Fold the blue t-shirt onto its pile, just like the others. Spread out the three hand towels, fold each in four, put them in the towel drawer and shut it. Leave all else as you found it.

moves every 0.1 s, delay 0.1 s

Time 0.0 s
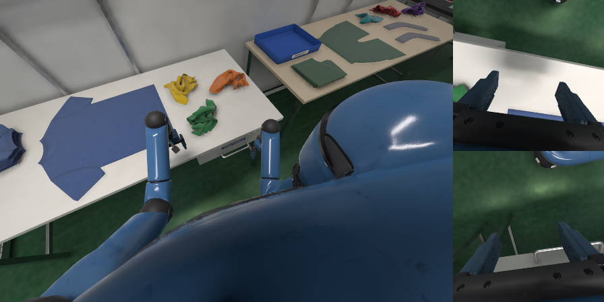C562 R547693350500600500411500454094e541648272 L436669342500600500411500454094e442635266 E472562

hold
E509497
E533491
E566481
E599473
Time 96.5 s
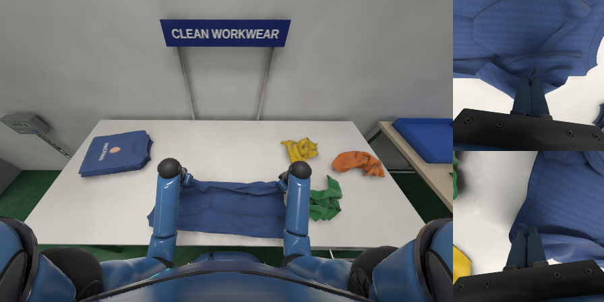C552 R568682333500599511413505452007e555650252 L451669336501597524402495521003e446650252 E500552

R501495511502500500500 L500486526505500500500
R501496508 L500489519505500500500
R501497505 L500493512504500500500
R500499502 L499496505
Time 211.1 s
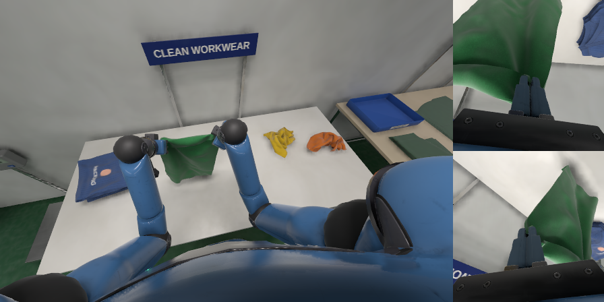C555 R492627358478579557454543422004e534643283 L435627347498578562400499498006e444645262 E488555

B502533500
B501528500
B501522499
B501517499
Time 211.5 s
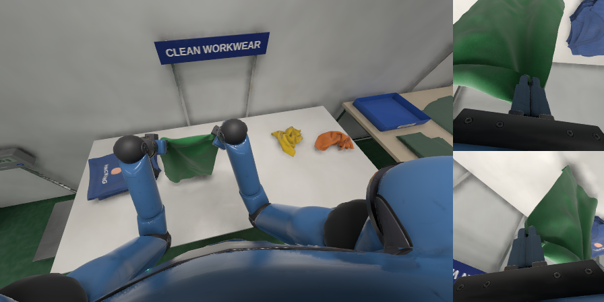C555 R492628358478579557454543422004e533643282 L435628347498578562400500498006e443645262 E488555

B500512500
B500507501
hold
hold
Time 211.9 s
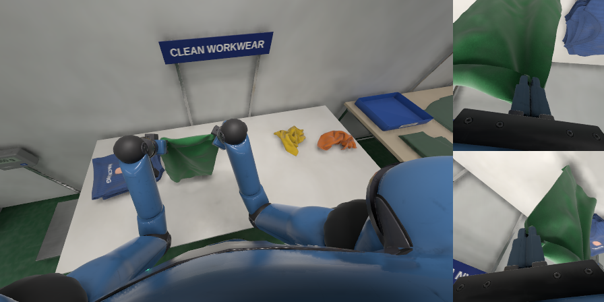C555 R492627358478579557454543422004e532643283 L435627347498578562400499498006e441645262 E488555

hold
hold
hold
hold
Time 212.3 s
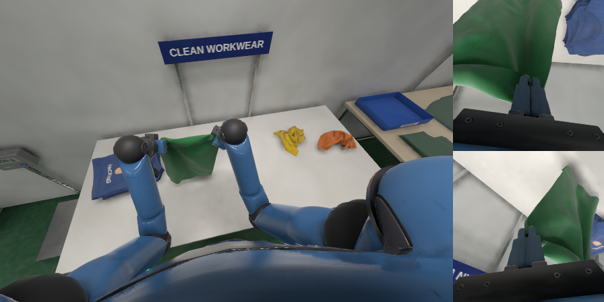C555 R491628358477579557454543422004e531643282 L435627347498578562400499498006e440645262 E488555

hold
hold
hold
R500499505 L500499505
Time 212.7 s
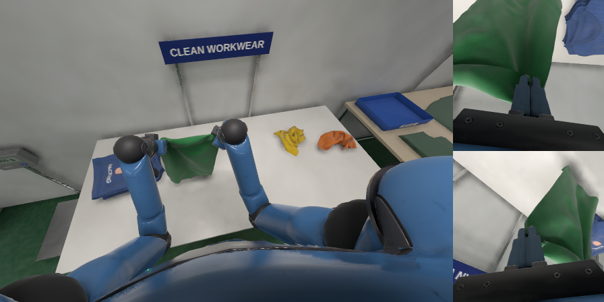C555 R492627358478579557454543422004e531643282 L435627347498578562400499498006e441645262 E488555

R499499512 L498499512499501501500
R498499522499500499500 L496499521
R497498531 L495499530499501501500
R496498538 L493498538499501501500
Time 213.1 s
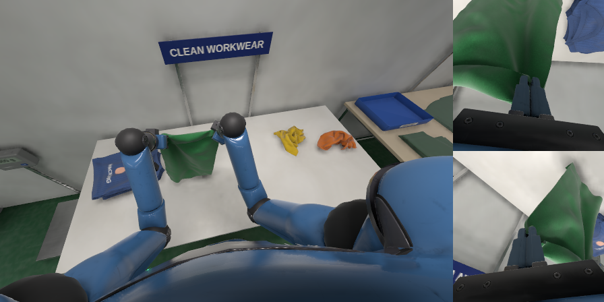C555 R491627366478580556454542422004e530642287 L434627354498579561400498499006e440643267 E488555

R495498543499499499500 L493497543499501500500
R496497546 L493497545499501500500
R496496547500500500500 L492497546499501501500
R496496546500500500500 L492496545499501501500
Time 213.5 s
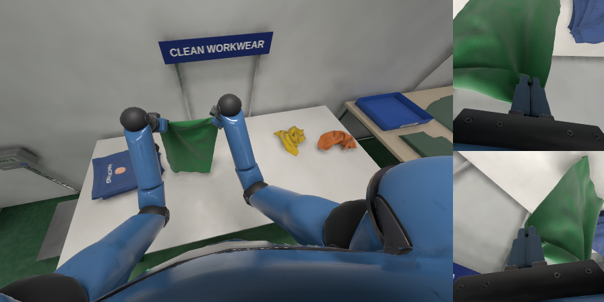C555 R489626382479581554455541421004e527635299 L432626370499580559400498501006e438636279 E488555

R496496543 L493496543499501501500
R496497538500500499500 L494497538500502501500
R497497532 L494497532500502501500
R498497523500500500500 L496497523499501501500
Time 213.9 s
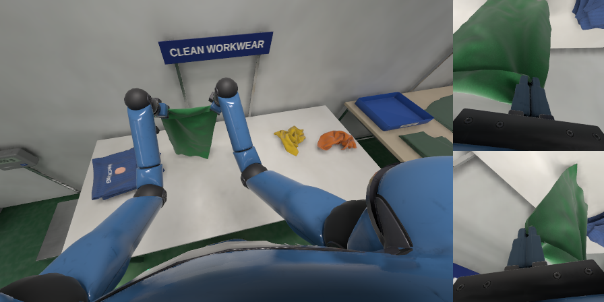C555 R488625401479582554455541421004e525625311 L429625389499582558400496504006e436626292 E488555

R499498514500500500500 L498498514499501501500
R500501505 L500501505
R500503500499499499500 L500503499500500500500
R500506496 L501506496
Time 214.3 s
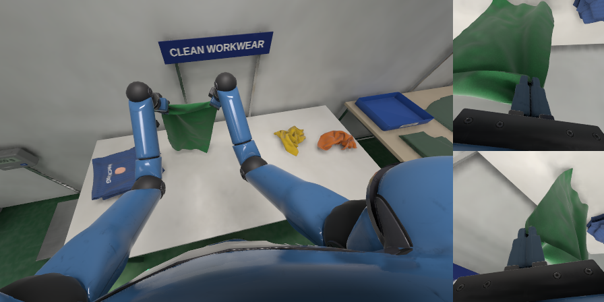C555 R487626409480582553455540420004e524621315 L427626397499583556400496505006e436621297 E488555

R501508495499500500500 L501508495499500500500
R502512492498500500500 L501511493498501500500
R502513490497500499500 L502513490497501500500
R503515485497500499500 L503516484497500500500
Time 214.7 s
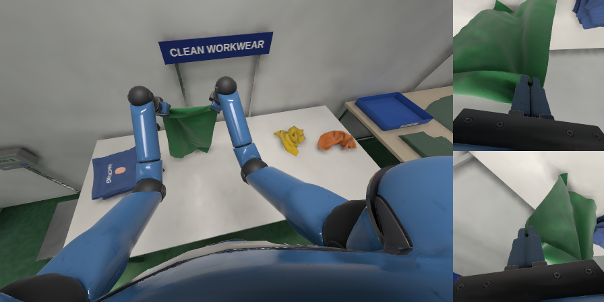C555 R488629407480584551455539419004e525623314 L428629395500584555400496506006e436623296 E488555

R504518479497499499500 L505517479497500500500
R505520475497499499500 L505520475497500500500
R505521473497500498500 L505521473497500500500
R506522471497500498500 L506523471496500500500
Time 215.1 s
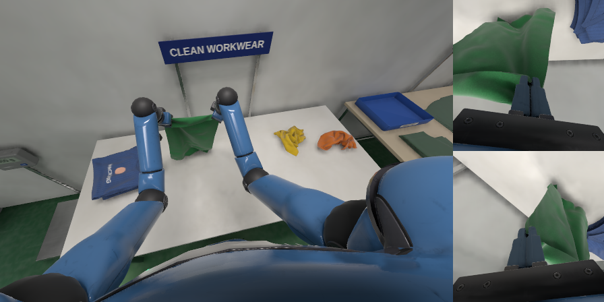C555 R489638397481586547456535417004e526628308 L430639385500586550400496506006e437629289 E488555

R506523471497500499500 L506523471496500500500
R506524472496500499500 L506524472497500500500
R506524473496499499500 L506524473497500500500
R505524473496499499500 L505524474496500499500
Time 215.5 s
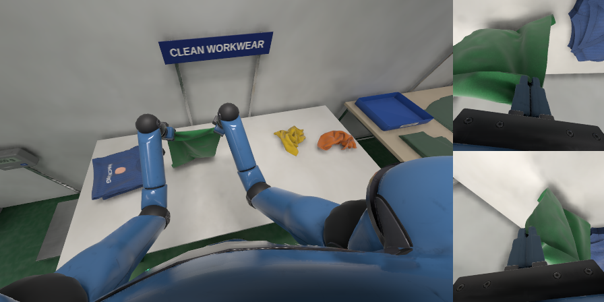C555 R492649384483589543457532416004e530636297 L432649372500589546400496506006e439637278 E488555

R505524473496499498500 L505524474495501499500
R506525474496499498500 L506525473495501500500
R506526473495499499500 L506526472495500500500
R506527472495499499500 L506526472496500499500
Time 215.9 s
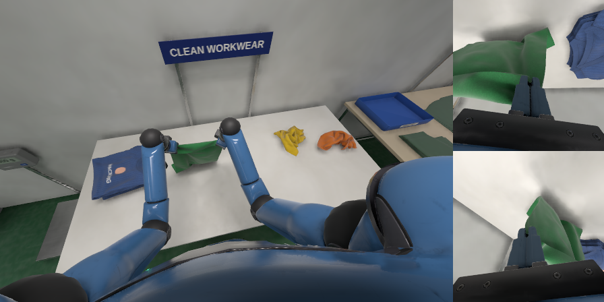C555 R494660373485592537458528414004e533642287 L435660361500592540400497507006e440642268 E488555

R506527472495498498500 L506527472496500499500
R506528471495498498500 L506528472495500499500
R505528471496499499500 L506528471495500499500
R505527472496499499500 L506527471495501499500
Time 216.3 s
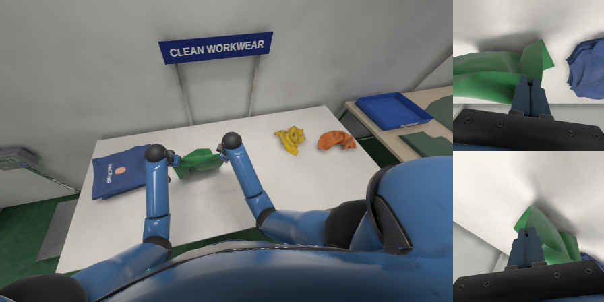C555 R497673360486594530461523411004e537646277 L437673348501594533400499506006e442646256 E488555

R506527472495499498500 L506527472495501499500
R506527472495499498500 L506527472495500499500
R506526472495499499500 L505526472495500500500
R506525472495499499500 L505524473496500500500
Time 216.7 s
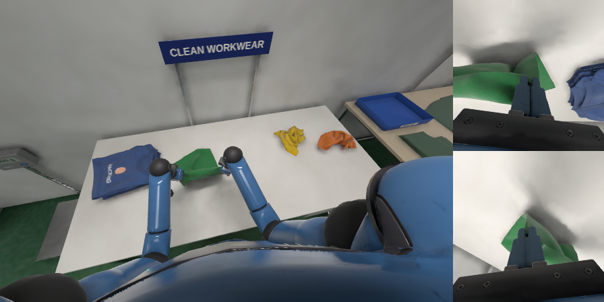C555 R499685348488596524462518409004e542649267 L439685336502596526400501507006e443649245 E488555

R505524473496499499500 L506524473496500499500
R505524473496499499500 L506524473496500499500
R506524472497499499500 L506524473496500500500
R506525471497499499500 L506525471497500500500
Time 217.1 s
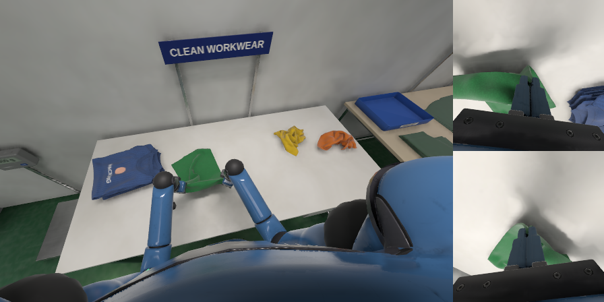C555 R502696335490598518464513408004e547650258 L442696324503598520400501507006e443650234 E488555

R506525470497499499500 L506525469497500499500
R506525469497499499500 L506525469497501499500
R506525469497499499500 L506525470497501500500
R506525470497499499500 L507525470497500500500
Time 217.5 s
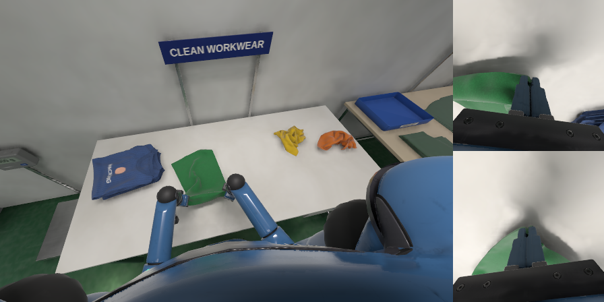C555 R504707322491599514465510407004e553650248 L444707310503599516400502507006e444649222 E488555

R506524471497499499500 L506524471497500500500
R506522473497499499500 L505522473497500500500
R505519476497499499500 L505519476497500500500
R504516480497499499500 L504516479497500500500
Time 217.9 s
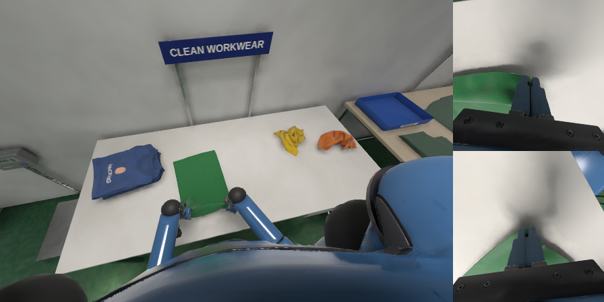C555 R507717310493599510466507406004e558648242 L447717298503599511400502507006e443648213 E488555

R504514483496499498500 L504514483497500500500
R503510487 L503510488497500499500
R502505492497499499500 L501505492497500499500
R501502496 L500502496
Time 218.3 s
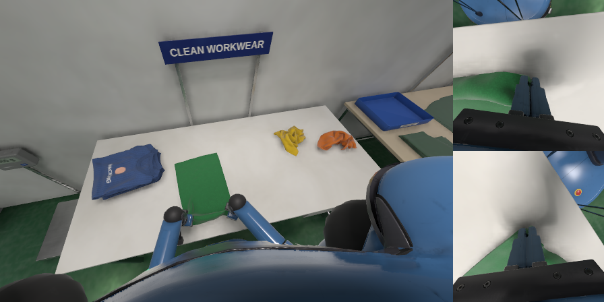C555 R508723303495600506467504406004e561648240 L448723291503600507400502507006e442647209 E488555

hold
hold
hold
R500502499 L500502498
R501505497 L500505496
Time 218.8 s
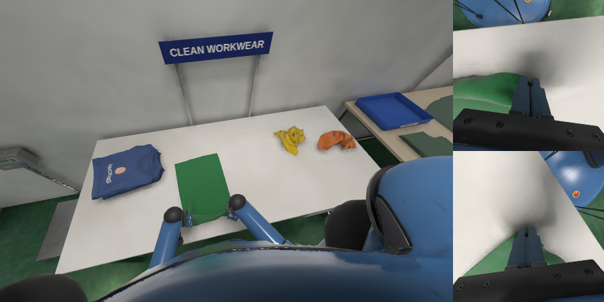C555 R508723302496600505468503405004e561648240 L448723290503600506400503507006e442647209 E488555

R503506495 L499506494
R503505495500500500530 L498505493500500500528
R503503495 L498502493
R504500495500500500536 L498500493500500500534
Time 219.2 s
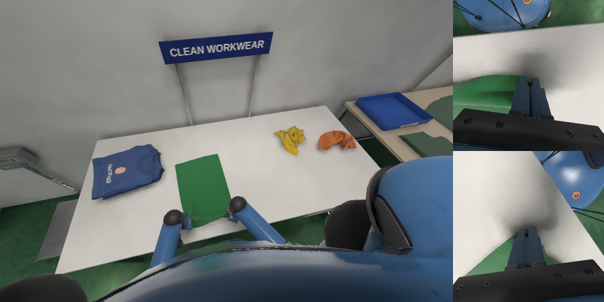C555 R509726300496600505468503405004e562648239 L448726288503600506400502507006e442646207 E488555

R506498495 L497499493
R507498495500500500521 L495498492500500500534
R507497494 L494497491
R508494495500501500500 L494495491500500500507
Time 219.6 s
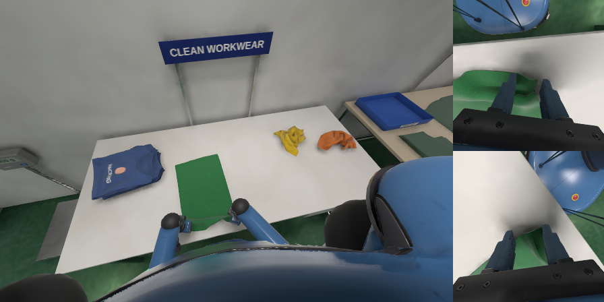C555 R512725298496600505468503405046e564647236 L446725285503600506400502507040e443645204 E488555

R510488497501508501500 L493488492501500501500
R512482499503514501500 L492481493503500502500
R513473500504516501500 L492473494504500502500
R514466500503517502503 L491466495504500502500
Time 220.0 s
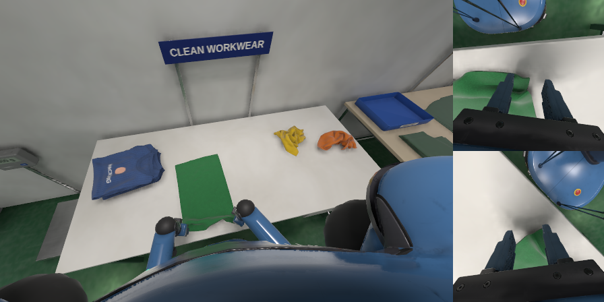C555 R516720297495600507457505410046e567645231 L443720281502600508400501507047e445643199 E488555

R515464501503517502500 L491464496503500502500
R513466502503517501504 L493466496503500502503
R510473502503517501500 L495473497503500502500
R507482502503516501500 L496482499503500502500
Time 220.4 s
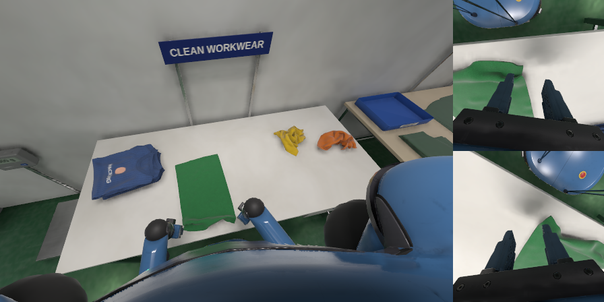C555 R522703298495599514433508426049e570642224 L439703279499599515400497507047e447640192 E488555

R503491502502510500500 L497491501
R501497501 L499497501501500501500
hold
R500500500
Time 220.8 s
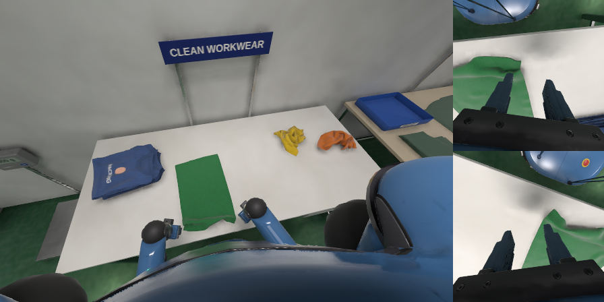C555 R524700298497598517424509435050e571641222 L438700279497598517400495507050e447639190 E488555

hold
hold
R498502499499496500495 L502502500499507500495
R495505499498492499490 L503505501497515500490
R492508498497490498500 L504507503497518501500
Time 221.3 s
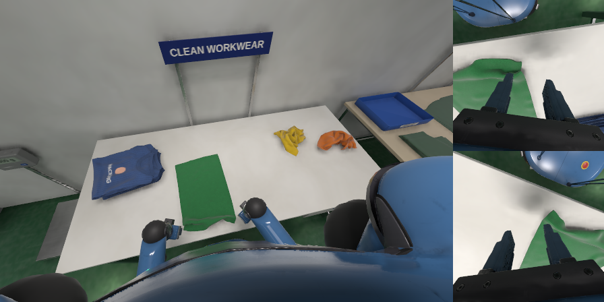C555 R523701298497599516427509432050e571641223 L439701279498599516401495514050e447639190 E488555

R489510498497490499485 L506510504497518501484
R487512498497490499500 L507513504496517501500
R485514498497490498495 L508515505496517501495
R484516498497491498500 L509516506497518501500
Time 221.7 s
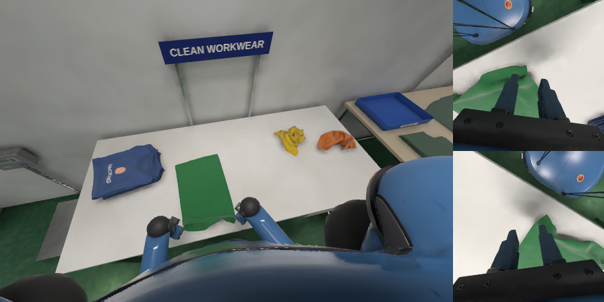C555 R518706297497599511439507421030e570643227 L441706281500599511409495541029e446641194 E488555

R484518498497491499495 L509517506497518501495
R485518498497490499500 L508518505497518501500
R485518497497490499494 L508518506497518500495
R487518497497490499500 L507518505497517500500
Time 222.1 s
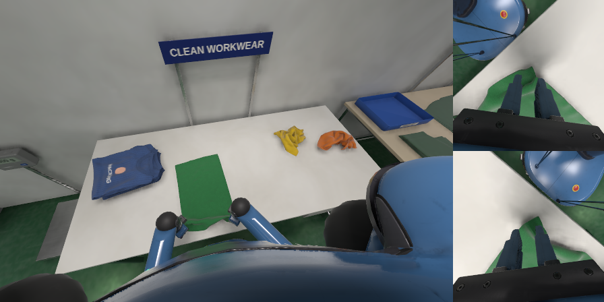C555 R511714296498600506451505413019e568646234 L445714283501600506424496565019e443644200 E488555

R489517498497490499495 L506517504497517501495
R492516498497491499500 L504516502497517501500
R494515499497492499500 L503515501497516501500
R497515500498495499500 L502515500498510500500
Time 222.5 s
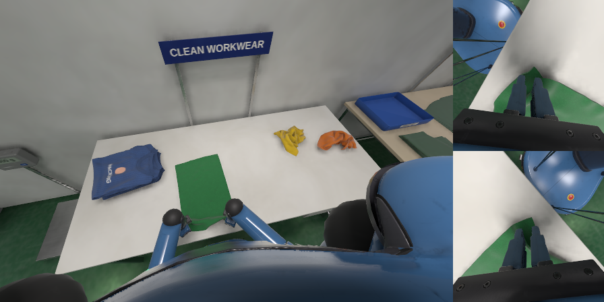C555 R507720295499600502463502407014e564647239 L447720285501600502441499581014e442646206 E488555

R499515500499498500496 L500515500500503500496
R500513499 L500513500
R501509500 L500510500
R501505500 L500505499500500500500
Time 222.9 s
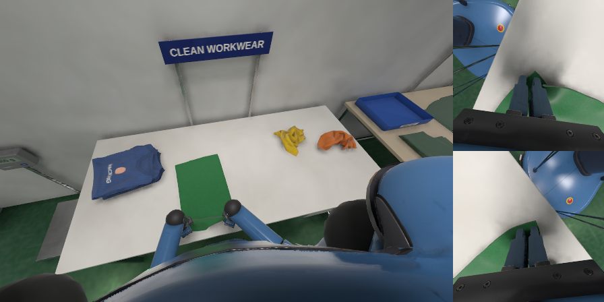C555 R506728295500600500468500405010e562648241 L448728285500600500448500586010e442647208 E488555

R501502499 L500503497
R501502498 L499503494
R502502497 L499503491
R503502496 L499503489
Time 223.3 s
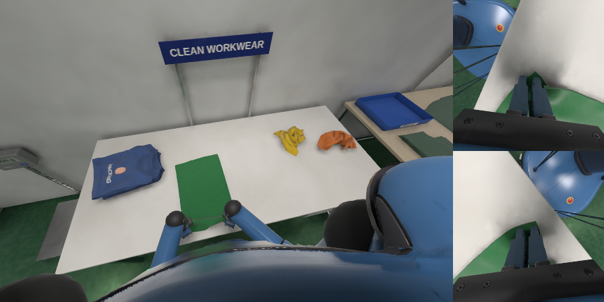C555 R506728295500600500468500405010e562648241 L448728284500600501448499586010e441646207 E488555

R504502495 L499503487
R504502495 L499503486
R504502495 L499503486
R504502495 L499503486
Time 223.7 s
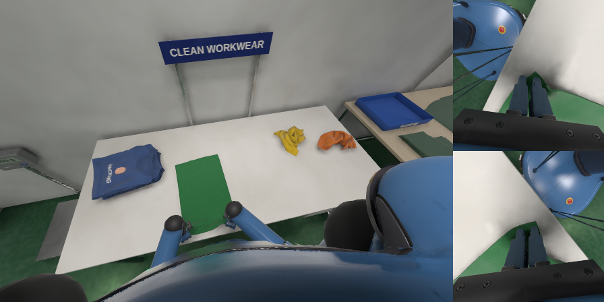C555 R507728294500600500468500405010e563648241 L447728280500600501448499586010e441645204 E488555

R505502495 L498503486
R505502495 L498503486
R505502495 L498503487
R505502495 L498503488
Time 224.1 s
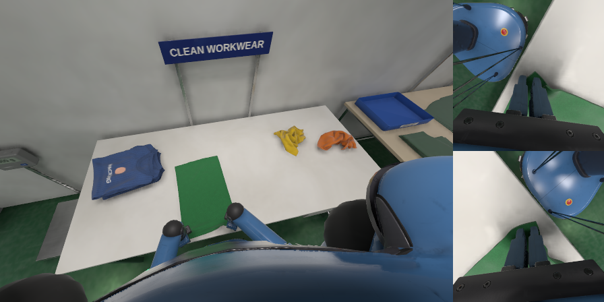C555 R508728292499600500468500405010e565647239 L447728275500600501448499586010e441644199 E488555

R505501495500500499504 L498502490498500500503
R505496495 L498497492
R505489496500500499507 L497489494499500500507
R505481497 L497481495
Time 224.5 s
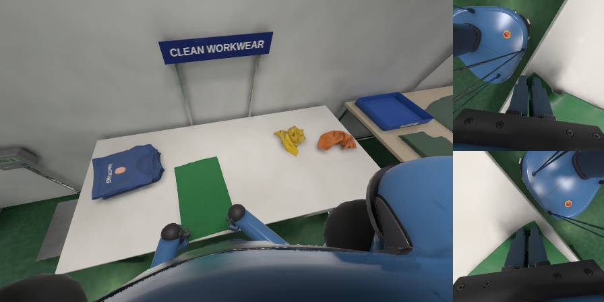C555 R510726290500600500468500405010e567647238 L446726272501600500449500586010e441643196 E488555

R505477497500500500511 L498477496500500501510
R504480498 L499479497
R502485499 L499484498
R501492500 L499492500
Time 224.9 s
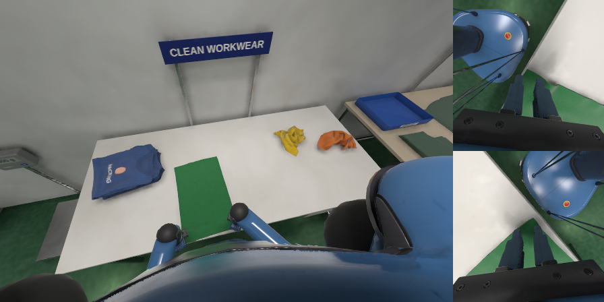C555 R512718289500600501468501405021e569646235 L445717270500600500449499586020e441641193 E488555

hold
R500500500 L500500500
hold
hold
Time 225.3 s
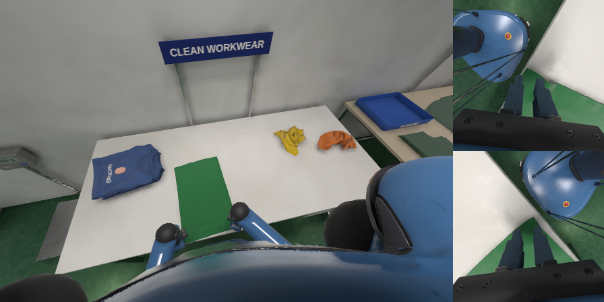C555 R512716289500600500468500405021e570645234 L445716270500600500449500586020e442640192 E488555

B500498500
B500493500
B500488500
B499484500
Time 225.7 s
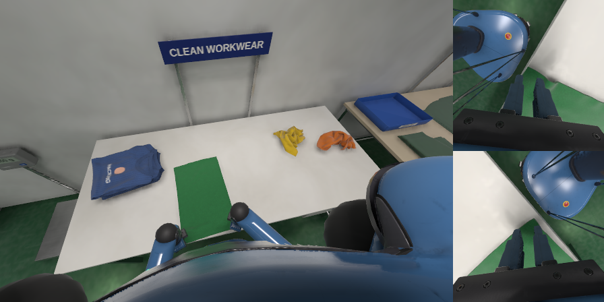C555 R513716289500600501468501405021e571645235 L446716270500600500449500586020e443640192 E488555

B499480500
B499475500
B499471500
B499467500
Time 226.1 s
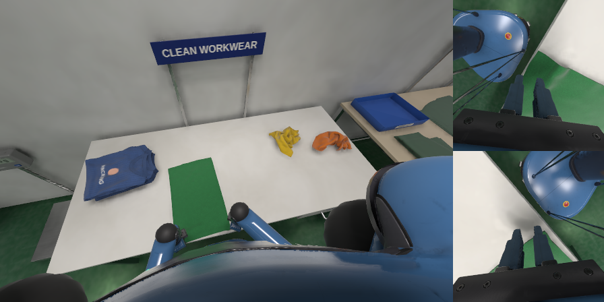C555 R512716289500600500468501405021e568645234 L445716270500600500449500586020e440640192 E488555

B499464500
B499460500
B499457499
B499454499
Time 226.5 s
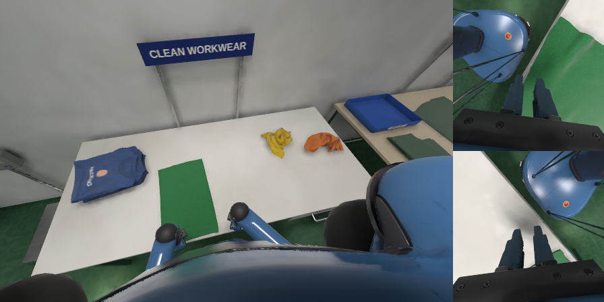C555 R513716289500600500468501405021e568645234 L446716270500600500449500586020e440640191 E488555

B498451500
B498449500
B498447500
B498446500
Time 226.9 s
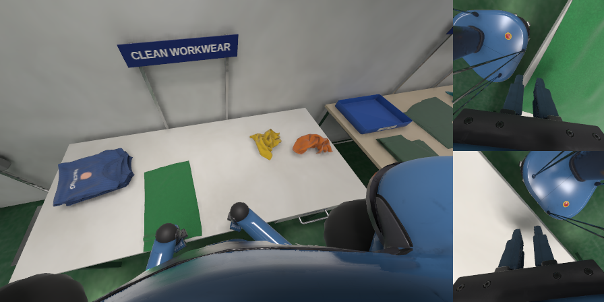C555 R512716289500600500468501405021e567645234 L445716270500600500449500586020e439640191 E488555

B498444500
B499443500
B499442500
B498443500
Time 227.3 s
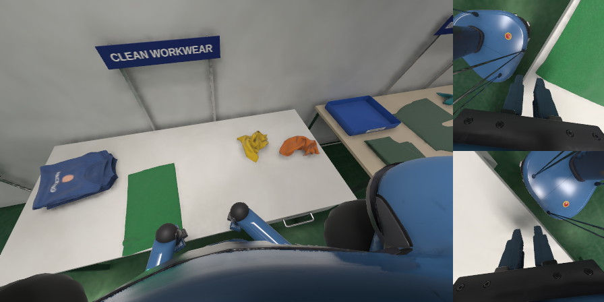C555 R512716289500600501468501405021e567645234 L445716270500600500449500586020e439640191 E488555

B498444499
B498444499
B498445500
B498446500
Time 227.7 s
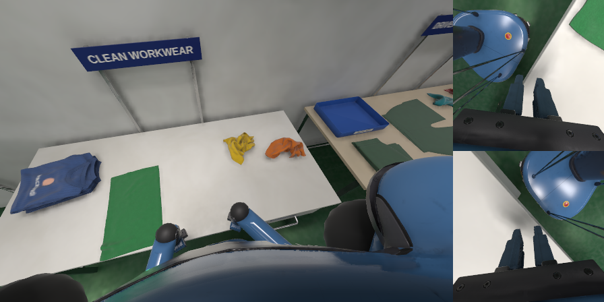C555 R512716289500600500468500405021e570645234 L445716270500600500449500586020e441640192 E488555

B499448500
B499450500
B499453500
B498456500
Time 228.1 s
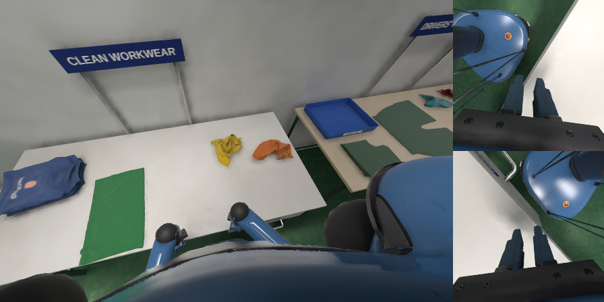C555 R512716289500600500468500405021e567645234 L445716270500600500449500586020e438640191 E488555

B498459500
B499462499
B499466499
B499470500
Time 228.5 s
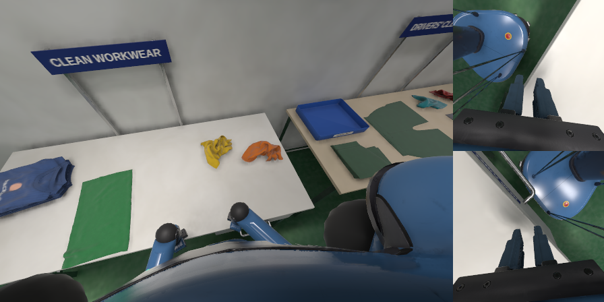C555 R512716289500600501468501405021e567645234 L445716270500600500449500586020e439640192 E488555

B499474500
B500478500
B500483500
B500487500
